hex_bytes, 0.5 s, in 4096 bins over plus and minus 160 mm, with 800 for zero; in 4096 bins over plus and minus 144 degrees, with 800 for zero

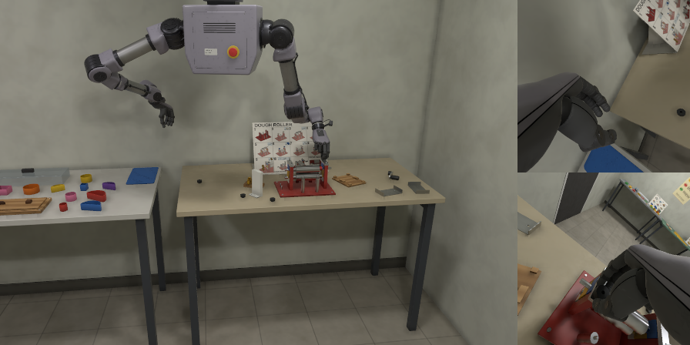R 332 658 2072, 0 100 0, 19 -1 -98, 19, tips 15 30 124, 22 64 125, 5 64 125, -12 43 56, -28 40 50. L -473 511 2149, 0 100 1, -46 0 -89, 31, tips 15 -24 124, 23 -70 125, 5 -70 125, -13 -70 121, -33 -71 109. Base. Camera 822, 0 34 94, 100 0 0

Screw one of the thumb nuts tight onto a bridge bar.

7FD8048018028016D7B957F078D80F80285480D800858811800800800800800800800800800800800800AD5800800800800800800800800800800800800800800800800800800
